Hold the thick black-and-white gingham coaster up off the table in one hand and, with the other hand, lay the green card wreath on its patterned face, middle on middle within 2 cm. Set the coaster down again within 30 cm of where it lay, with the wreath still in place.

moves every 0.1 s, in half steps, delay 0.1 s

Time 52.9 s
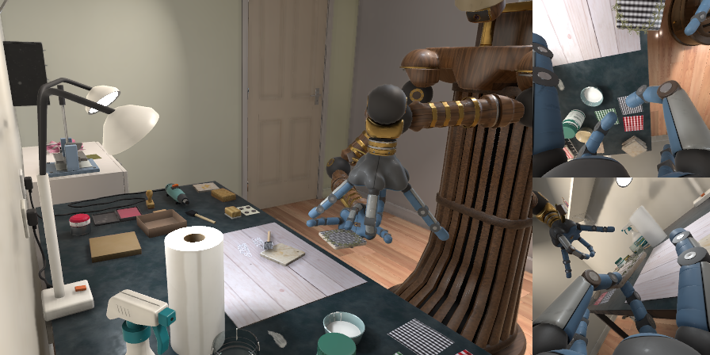C516 R559617519455483412492598485003t500488678i615500677m500510678r385500677e580613684 L561589458500600500539500592030t500524663i643500660m500475663r356500659e596538556

R511504498497522501500 L546492430e508498436
R510504499497524501500 L548492426e510494433
R510504499499524502500 L548490426
R511506498499522502500 L546490432
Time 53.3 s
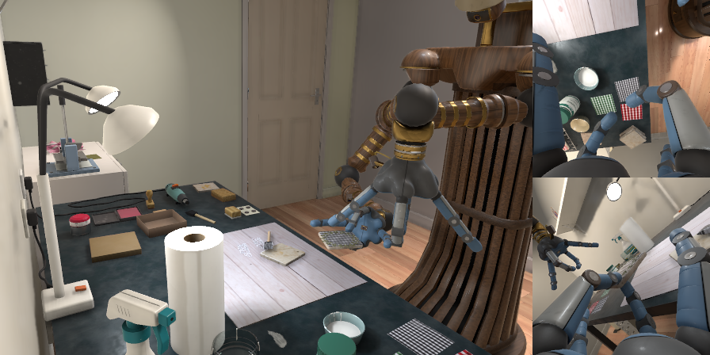C516 R560618519440483422489598486003t500488678i615500677m500510678r385500677e589621678 L571587442500600501539499592030t500524663i643500660m500475663r356500659e597536543

R508504498499524502500 L542492439
R510506499497524501500 L532492451
R510506499497524501500 L523494465e511492469
R510506499499522502500 L514494483
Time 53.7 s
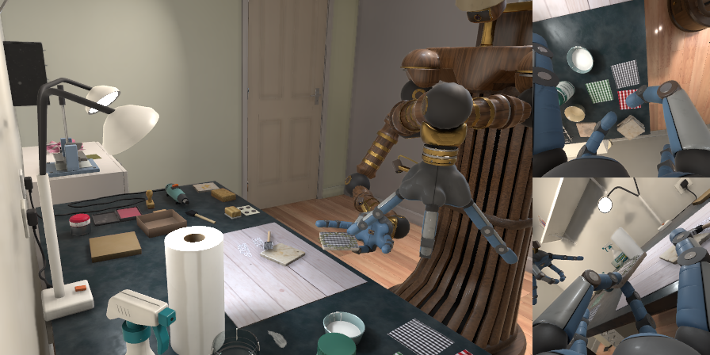C516 R562620519427482434487598488003t500488678i615500677m500510678r385500677e600627670 L579586429500600501539499592030t500524663i643500660m500475663r356500659e601535530

R510506499500522500500
R509514501501520498500
R508532503504516493500t500532475m500465473 L501498503
R503542502505510489500
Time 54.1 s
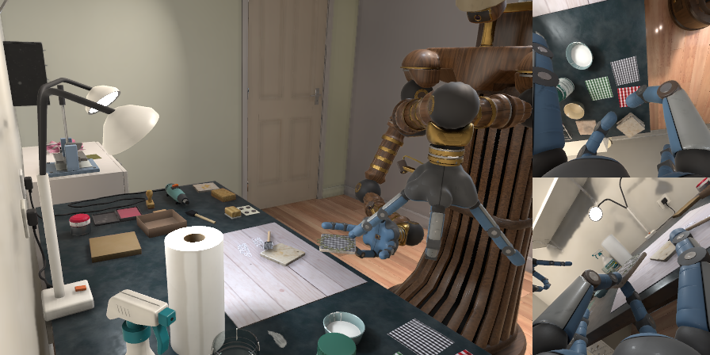C516 R563624519417484446486599492003t500488678i615500677m500510678r385500677e609632661 L580586428500600501539499592030t500524663i643500660m500475663r356500659e601533528

R503542502505504489500
R501540503507502490500
R501532503505500492500
R501522503
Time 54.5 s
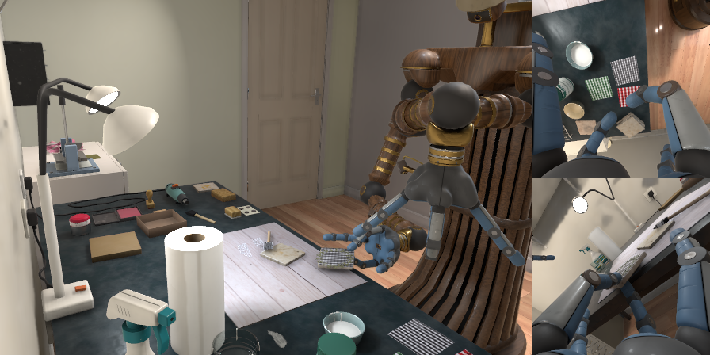C516 R563633519415493448494600497003t500488678i615500677m500511678r385500677e614634659 L580586427500600500539500592030t500524663i643500660m500475663r356500659e601534528

R501516503
R501510503500500500500
hold
Rt500530477m501463472
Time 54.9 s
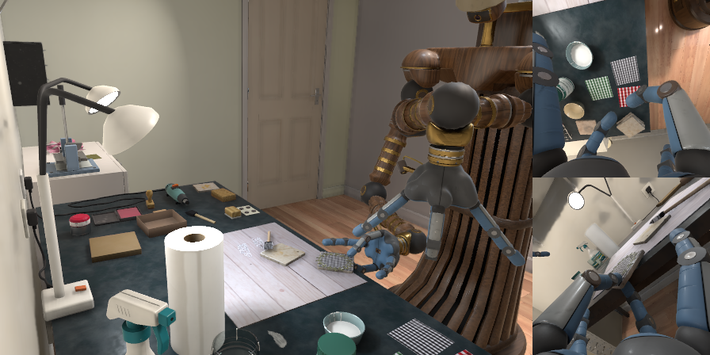C516 R563637519415495448496600498003t500489677i615500677m500511678r385500677e615634659 L580586427500600500539500592030t500524663i643500660m500475663r356500659e601534528

hold
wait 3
R499498504 L501496506
hold
hold
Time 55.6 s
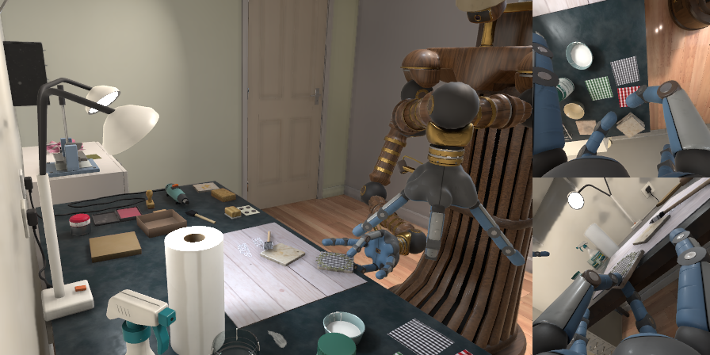C516 R563637519415495448496600498003t500489677i615500677m500511678r385500677e615634659 L580586428500600500539500592030t500524663i643500660m500475663r356500659e601534528

hold
R502498501500500500500t500516490m500479488 L501498503
Rt500499500m500499500
R501498503m500501500
Rt500499499m500501499
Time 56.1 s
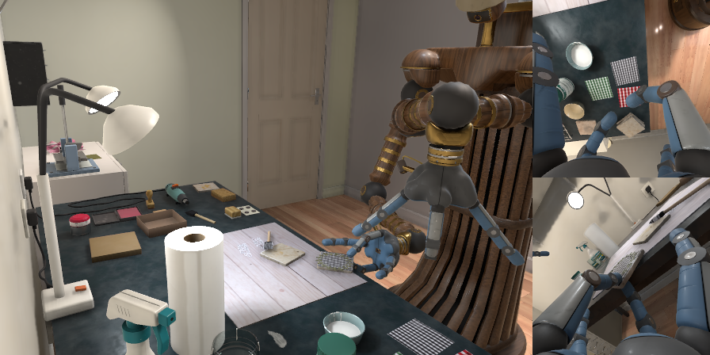C516 R563637519415496448496600498005t500488678i615500677m500512679r385500677e615634659 L579586428500600500539500592030t500524663i643500660m500475663r356500659e601534528

Rt500499499m500502499
Rt500498499m500502499
Rt500491500i513500494m500510500r487500494
Rt500489501i517500491m500511500r483500491
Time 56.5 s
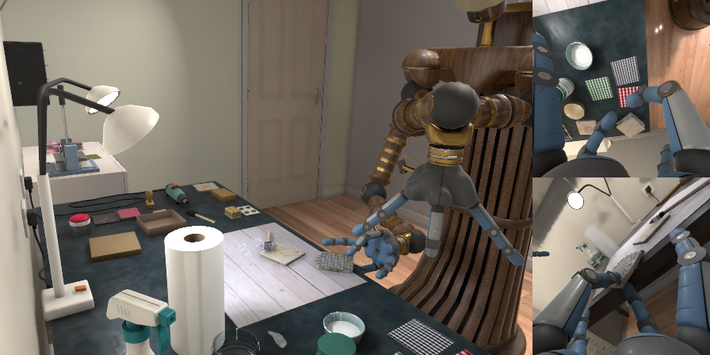C516 R563637519415496448496600498010t500485678i615500677m500514678r385500677e615634659 L580586428500600500539500592030t500524663i643500660m500475663r356500659e601534528

Rt500492501i517500490r483500490
Rt500497501i515500490m500504501r485500490
Ri514500489r486500489
Ri511500491r489500491
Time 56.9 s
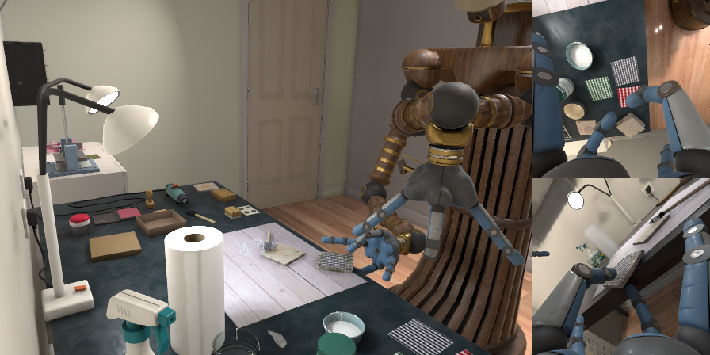C516 R563637519415496448496600498030t500475679i634500667m500524678r366500667e615634659 L580586428500600500539500592030t500524663i643500660m500475663r356500659e601534528

hold
hold
R506498506
R517498511i505500496r495500496
R527498517502500497500
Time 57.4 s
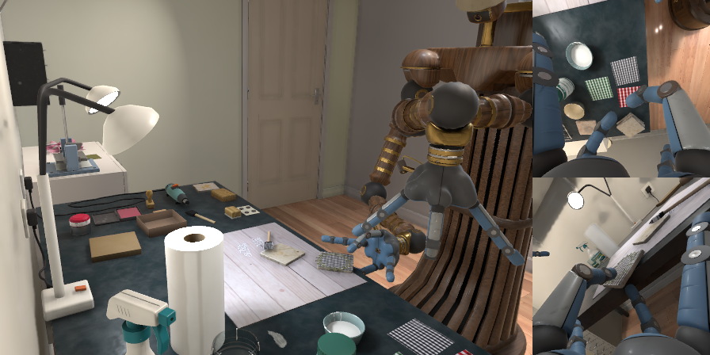C516 R563637519415496448496600498030t500475679i641500662m500524679r359500662e615634660 L579586428500600500539500592030t500524663i643500660m500475663r356500659e601534528

R532496521504500493500i505500496r495500496
R528494516507500490500i502500498
R520492510507502486500
R514494507506502487500i501500499
